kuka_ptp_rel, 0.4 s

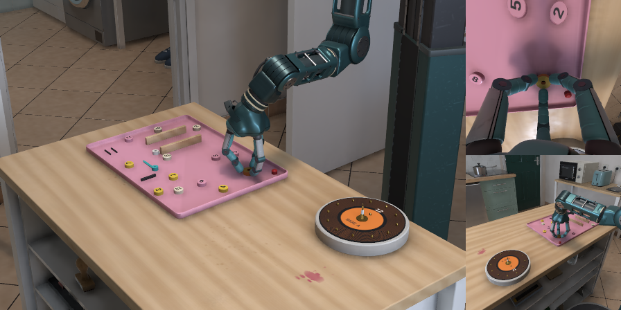R joints -38 -1 99 -31 -72 -128, 378 167 23, 0 0 -100, -98 19 0, 24, tips 0 -20 152, 17 10 153, -18 10 153. Torso joints 761. Base. Camera 684 1746 860, -15 -88 -45, -98 18 -2

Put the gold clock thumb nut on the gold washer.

PTP_REL {A1 -0.19, A2 0.39, A3 -0.41, A4 -0.07, A5 -0.12, A6 0.15}
SET_thumb({thumb_x 0.0, thumb_y -1.1, thumb_z 0.1})
SET_index({index_x 1.0, index_y 0.9, index_z -0.7})
SET_middle({middle_x -0.9, middle_y 0.9, middle_z -0.4})
